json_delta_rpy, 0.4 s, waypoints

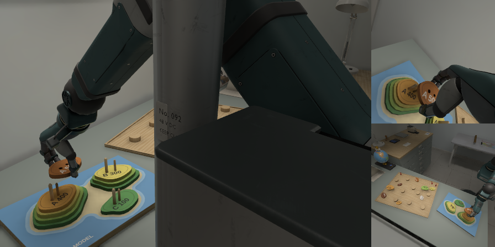R 30 650 137, 13 4 -99, -20 98 1, 56, tips 16 11 124, 22 82 125, 4 82 125. Base. Camera -235 3 541, 66 64 -40, 70 -71 3

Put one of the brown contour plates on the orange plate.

{"arm": {"position": {"x": -26.4, "y": 0.8, "z": -0.6}, "rotation": {"roll": -0.3, "pitch": 0.4, "yaw": 2.1}, "grip": 0.43, "thumb": {"thumb_x": 1.1, "thumb_y": 23.2, "thumb_z": -3.8}, "index": {"index_x": -1.3, "index_y": -15.3, "index_z": -1.9}, "middle": {"middle_x": -0.4, "middle_y": -8.2, "middle_z": -2.0}}}
